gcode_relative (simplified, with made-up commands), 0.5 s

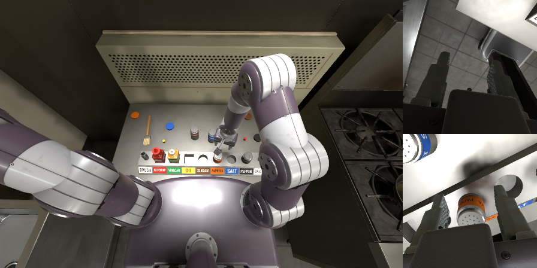R 350 -108 990, 11 -2 -99, -31 -95 -2, 59. L 170 456 1073, 0 -1 -100, 26 -97 1, 49. Base. Head 0 60. Camera 9 2 1695, 50 0 -87, 0 -100 0

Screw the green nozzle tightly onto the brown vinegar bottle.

T1 G91 G1 X18.6 Y-10.7 Z-5.4 A1.1 B1.5 C9.7 S58.8
T2 G91 G1 X-0.4 Y0.0 Z0.0
